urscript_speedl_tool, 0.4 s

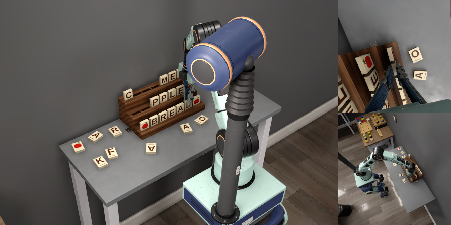R 90 1169 1568, -3 100 1, 61 2 -79, 11. Base. Camera 1245, 0 62 78, 100 0 0

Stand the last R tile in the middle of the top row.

speedl(in_tool([0.000, 0.000, 0.000, 0.00, 0.00, 0.00]), a=5)
rq_move(215)
set_base([0.000, 0.000, 0.000])
